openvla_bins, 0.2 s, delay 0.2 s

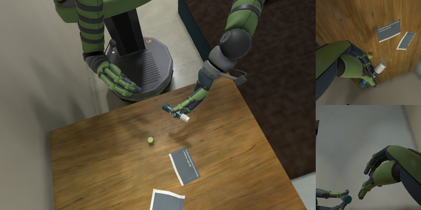R -74 -49 521, 82 58 -6, -21 20 -96, 44, tips 15 11 146, 23 70 143, 6 71 144. L 56 18 534, -80 59 -5, -20 -34 -92, 20, tips 16 -26 147, 23 -61 144, 6 -61 144. Camera 720, -10 -37 -93

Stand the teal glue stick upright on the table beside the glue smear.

112 124 128 150 144 126 95 128 128 128 128 128 128 128 128 128 131 129 137 114 151 119 11 127 128 128 128 128 128 128 128 128
